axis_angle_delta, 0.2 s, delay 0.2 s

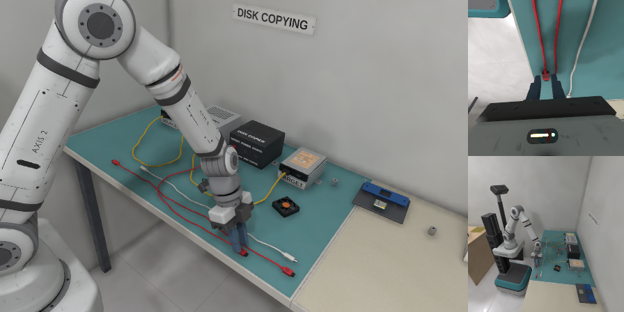R 475 -206 29, 3 -35 -94, 99 11 -1, 21. Base. Camera 44 -546 637, 63 56 -54, 70 -72 7

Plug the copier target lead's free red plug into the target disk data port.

position: 0.0 0.0 -1.3; rotation: -0.20 -0.98 -0.04 0.4; gripper: 0.0
